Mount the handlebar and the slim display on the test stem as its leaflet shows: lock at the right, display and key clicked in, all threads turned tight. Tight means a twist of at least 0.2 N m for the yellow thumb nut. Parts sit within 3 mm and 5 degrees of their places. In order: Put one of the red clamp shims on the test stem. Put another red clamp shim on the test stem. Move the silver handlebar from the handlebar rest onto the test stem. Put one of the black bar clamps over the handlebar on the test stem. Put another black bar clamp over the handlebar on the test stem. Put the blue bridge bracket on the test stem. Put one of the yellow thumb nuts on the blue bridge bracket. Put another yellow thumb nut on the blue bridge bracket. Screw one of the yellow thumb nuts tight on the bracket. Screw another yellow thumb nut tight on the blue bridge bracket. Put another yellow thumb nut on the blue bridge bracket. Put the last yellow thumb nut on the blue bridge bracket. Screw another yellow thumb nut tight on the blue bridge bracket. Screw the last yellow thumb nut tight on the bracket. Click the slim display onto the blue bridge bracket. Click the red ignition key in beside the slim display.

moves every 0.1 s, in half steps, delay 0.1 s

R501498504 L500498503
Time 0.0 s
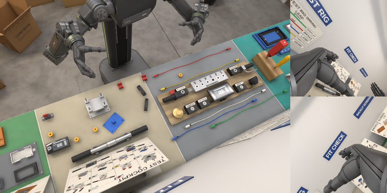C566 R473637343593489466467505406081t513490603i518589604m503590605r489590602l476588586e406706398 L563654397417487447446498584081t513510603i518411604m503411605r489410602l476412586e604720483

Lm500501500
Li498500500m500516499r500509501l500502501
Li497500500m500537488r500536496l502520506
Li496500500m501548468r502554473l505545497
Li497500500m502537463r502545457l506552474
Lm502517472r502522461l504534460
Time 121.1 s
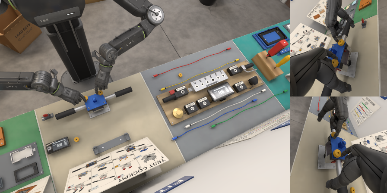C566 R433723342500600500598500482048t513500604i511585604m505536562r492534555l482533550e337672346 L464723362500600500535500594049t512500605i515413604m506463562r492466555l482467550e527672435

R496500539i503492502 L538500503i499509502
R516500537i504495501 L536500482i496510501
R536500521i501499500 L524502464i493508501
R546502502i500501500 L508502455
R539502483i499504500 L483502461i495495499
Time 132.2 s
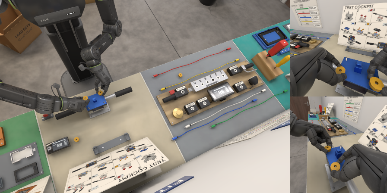C566 R445723342518580557595500470009t513524604i513554605m505537557r492534551l483533546e345678347 L463723351476580445408500540008t514476604i514446605m506463556r492466550l483467546e474714454

R498500504501520502500 L501498502498520501500e511498509
R498500504500534500500 L503498500500534500500m500499498r499499498l500499499e525494514
R495500503500542500500m500501498r499501498l500501499 L503500500500542500500
R496500505500544500500 L506498501500546500500
R496500505500546500500 L506498501498548501500
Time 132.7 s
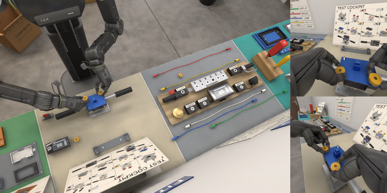C566 R445723342527580554589501455009t512524604i513554605m505537554r492534549l482533544e341677347 L463723351468580450416500554008t515475604i514447605m506462553r492465548l482466544e477714456

R496500505500546500500 L506498501500548500500t499474489r500499499l500499499
R496500505499546498500t505527489i506471486r500501499l500501499 L506498501500548500500
R497500507499546498500 L506498501500548500500
R497500507497548500500e489542537 L504498499500548503500
R497500507498548501500 L504498499500548503500
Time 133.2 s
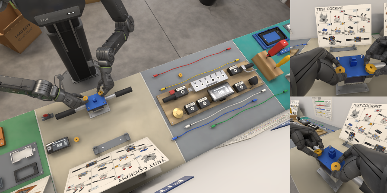C566 R445723342543580542569501428009t511524604i513554605m505538553r491535547l482535543e336681352 L463724351452580464440500580008t516475604i514447605m506462552r492465547l482465543e493708456

R497500507500548500500 L506498501500548500500
R498500504500542500500 L506496501500542500500
R498500504499528498500
Lt496473488r500499500
hold
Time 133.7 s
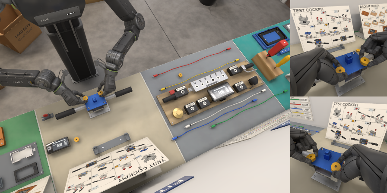C566 R444723343553580527544501410009t510525604i513554605m505538553r492535547l482535543e335689360 L463724351443580480466500594008t518475604i514448605m506462552r492465547l482465543e506701452

hold
hold
R501500504498518501500 L502496503500518500500t494473488i504527487
R499502506498532501500t507527489r500501500 L500496500500534500500
R500500507500544500500 L502498499500544500500
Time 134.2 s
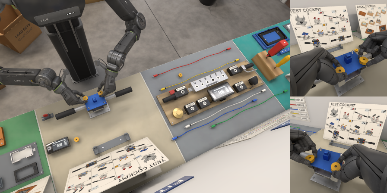C566 R444723343555580523538500407009t510525604i513554606m505538553r492535547l482535543e336691361 L463723351442580483472500596007t517475604i514448605m506462552r492464547l482465543e507700452

R499500508500548500500 L503498500501548502500
R500500507500548500500 L510498500500548500500
R500502507498546501500 L513496498500544500500
R501502504498532501500t508526489 L513496498498532501500
R501500504498518501500
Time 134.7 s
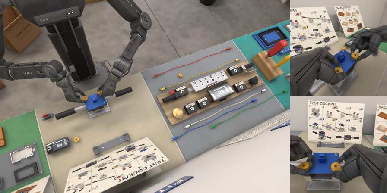C566 R444723343560580504506500400009t510525604i513555606m505538553r492536547l482535543e341700370 L462724351440580503505500600004t516473603i515451604m506462552r492464547l482465543e514693445

hold
hold
L513496501
R501502502500504500500t510526489e503500498
R501502504500518500500e516510509
R502500506498532501500e533526530
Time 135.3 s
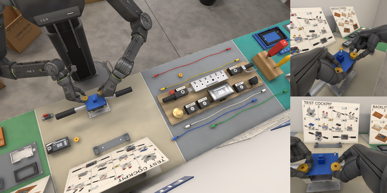C566 R444723343560580501501500400009t510525604i513554606m505538553r492536547l482535543e343702372 L462724351439579506510500600004t516473603i514451604m506462552r492464547l482465543e515692443

R506498508498542501500e561558591
R506498508498546501500e590576657
R503500508500548500500e605568683 Lt494476489
R500502507501548502500e604542664
R500502507500536503500t513526489
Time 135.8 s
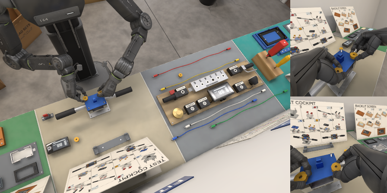C566 R445723343558580483472500404009t508525603i513555606m505538553r492536547l482535543e356713393 L462723351439579506510500600004t516473604i514451604m506462552r492464547l482465543e515692443

Re541506555
R500502503
hold
Ri505473487
Rt507520493i504479492 Lt496481493i502518492
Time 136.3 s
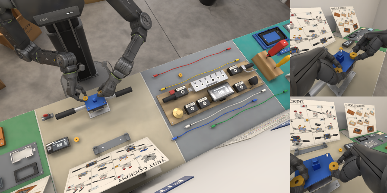C566 R443724344555580477461500408008t513525604i513552605m505538552r492536547l482535543e365715406 L461723351440579506510500600004t515473603i514451604m506462552r492464547l482465543e515692443

Rt502507498i501493498e509500509 Lt498493498i501506498
Rt500499500i499500500 Lt500501500i499499500
Rt500499500i500501500e509500513 Lt500502500i497496500
Rt501498500i500501500 Lt499502500i498498500
Rt501498500i500501500 Lt498501499i499499499
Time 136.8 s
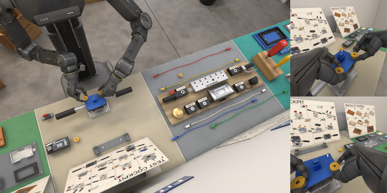C566 R444723344555580476461500408011t511523604i512555606m505538552r492536547l482535543e366715408 L463723351440580506510500600009t517477604i515447605m506462552r492464547l482465543e515692443

Rt502495500i501504499m500500501r500499501l500500501 Lt498504500i499496500m500500502r500501501l500500501
Rt502491500i501508499m500499505r500500503l500499503 Lt497509500i499490500m500501505r500500503l501502502
R500498503i500509499m500498506r500499503 Lt496509500i498488500m500500506r500501504l500502504
Rt500496500i500506500m500499506r500497504l501498504 Lt497506500i499492500m500500505r500503504l500501503
Ri500501500m500500505r500498505l500500503 Lt498501500i499498500m500500505r500502505l500500502
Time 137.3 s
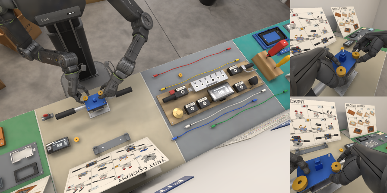C566 R445724344554580476461500408024t513514604i513565605m505536557r492535550l482534546e366715409 L464723351440579506510500600024t514486604i513436605m506463557r492465550l482467546e515692443

Rt500501501m500501504 Ll501500501
Rl500500501 Lm500501503r500499503l501500501
Rl500500501e505500507 Lr500500502l500500501
R498498501500498500500r500500501 L498498501l500500501
R498498501500492500500e496500505 Ll500500501
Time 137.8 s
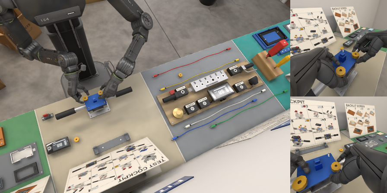C566 R445724344554580476461500408024t513514605i513564605m505537562r492533554l482534549e366715409 L464723351440579506510500600023t512486604i513436605m506464562r492466555l482467548e515692443

R497498500500484500500e484500494 L498494501l500500501
R496500498500478500500l501499501 L501478502499500498500l500500501
R496498498500474500500 L507460503495498493500l500500502
R495494496502468499500e455496453 L523454508488496486500
R496488498502462499500 L540456511478494479500
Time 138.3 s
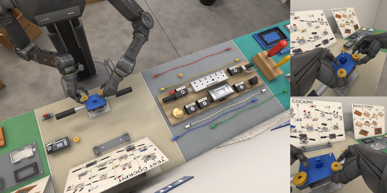C566 R445724343557581484474500404024t513515605i513564605m505537562r492533555l482533550e363715408 L465719351441581504509502600023t512486604i513436605m506464562r492467556l482467550e516691443

R496486498500456500500 L552466515472492473500
R498484497500454500500 L556472517469490470500
R498484497500454500500e448480432 L559476518470490467500
R498486497502454499500 L557478516470492467500
R498492497502452499500 L557478516468492468500
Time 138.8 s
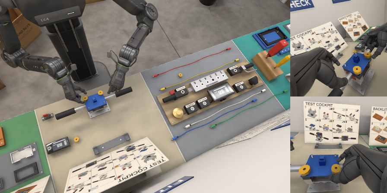C566 R444721343559581503506500400023t513515605i513564605m505537562r492533555l482533550e353713395 L477713354460590483505521598023t512486604i513436605m506464562r492467556l482467550e521686453

R498496497502452499500 L556480517468492468500e515476553
R498498497502452499500 L556480517468490468500e512476552
R498496497502454499500 L557480516469490470500e507482551
R499498496502454499500 L555480516471492469500
R499498496500454500500 L550482516473492472500
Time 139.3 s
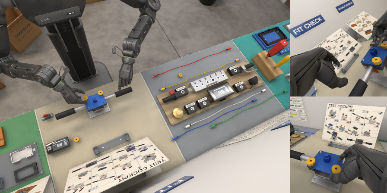C566 R444720343554581524540501408023t513515605i513564605m505537562r492533555l482533550e343707381 L491708356484590460506542591023t512486604i513436605m506464562r492467556l482467550e524681464

R499498496500454500500 L532486512481494479500
R499498496500454500500
R500498497502454499500
R502498496502454499500
R502500496502454499500 L498500501
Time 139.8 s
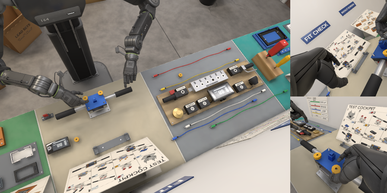C566 R445720343542580542569501428023t513515605i513564605m505537562r492533555l482533550e340699369 L497706358495587450508550586023t512486604i513436605m506464562r492467556l482467550e523680471

R500498497502454499500
R502498499500454500500
R502498499500454500500
R503498498500454500500
R503498498502456499500
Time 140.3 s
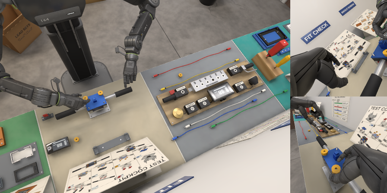C566 R445720343526580554590501456023t513515605i513564605m505537562r492533555l482533550e344694360 L497706358495587450508550586023t512486604i513436605m506464562r492467556l482467550e523680471

R502498499502470499500
R501498502500484500500
hold
R497498502
hold
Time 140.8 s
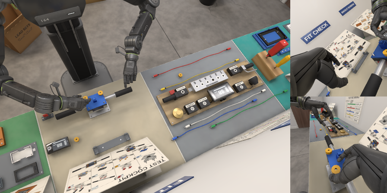C566 R445720342516580558596501472023t513515605i513564605m505537562r492533555l482533550e349692356 L497706358495587450508550586023t512486604i513436605m506464562r492467556l482467550e523680471

hold
hold
R498506501t500506500i500496501
R500512500
R500516500499500498500i500496500
R499516498t500505500i500494500
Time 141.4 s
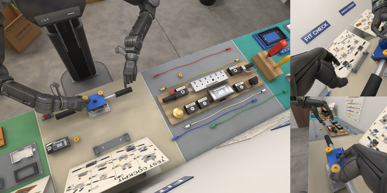C566 R445721342516580558596501472017t513519605i513561606m505537562r492533555l482533550e349692356 L497706358495587450508550586023t512486604i513436605m506464562r492467556l482467550e523680471

R498512501t500505500i500494500
R498506501t500505500
Rt500500499i500496500
Rt500511497i501488497m500500499l500500499
Rt501522492i503478492m500500497r500500498l500500498
Rt503530487i505471486
Ri505473487m500500497r500500497l501500498
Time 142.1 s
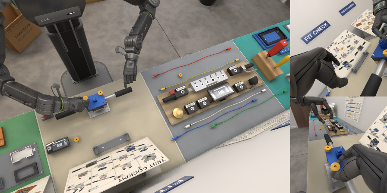C566 R445723342516580558596501472010t512523604i512555605m506537560r492533554l482533549e350693357 L497706357495587450508550586023t512486604i513436605m506464562r492467556l482467550e523680471

Rt504530488i506472487m500500497l501501498
Ri505473487r500500498
Rm500500497r500500498l500500498
hold
R498498504500502500500m500500498r500500498l500500498
R498498504500512500500m500500498r500500498
R497500502500526500500
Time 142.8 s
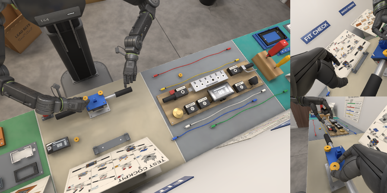C566 R445723342517580557596501471009t513524604i513554605m506537555r492533550l482533545e349693357 L497706357495587450508550586023t512486604i513436605m506464562r492467556l482467550e523680471

R495500503500536500500
R495500503500540500500m500501498r500501499l500501499
R496500505500540500500
R496500505500540500500
R496500505499542498500
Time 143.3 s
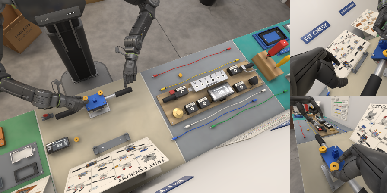C566 R444723342529580552586501449008t511525604i514554605m506538553r492534549l482534544e343694361 L497706358495587450508550586023t512486604i513436605m506464562r492467556l482467550e523680471

R497500507499540498500t507528488r500501499l500501499
R499500506499528498500
hold
Rt511526489i504473487r499501499
hold
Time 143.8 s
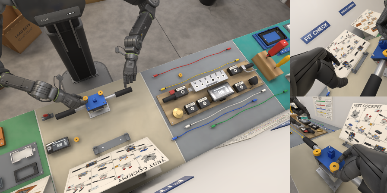C566 R444723342541580543572501431007t507527603i514554605m506538552r492535547l482535543e340697366 L497706357495587450508550586023t512486604i513436605m506464562r492467556l482467550e523680471

hold
Rt507514496i502485495 L530512518501488509500t500502500i500499500
Rt499500500i501500500r501500500 L561524535501474516500
Rt499499500i500501500 L586534550503464522500
Rt500499500i500502500 L594538554504460524500
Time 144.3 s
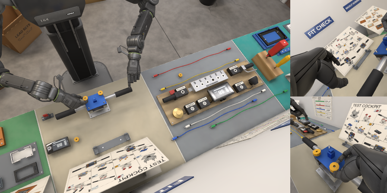C566 R444723342541580543572501430009t507525604i514555605m506538552r492535547l482536543e340697366 L503709361494587450498550587025t512487604i513435605m506464562r492467556l482467550e523679474

R501500502t501499500i500501500 L597540555504460524500
R500496500t501498500i500502500 L597540555504458524500
R498478497t504490500i500508500m500499504r500498502l500499503 L597538555504458524500
R494460487498502501500t506487501i499509500m500499505r499499505l500499502 L598540556504458524500
R485460457493504507500t507489501i499507500l501498505 L598540556504458524500
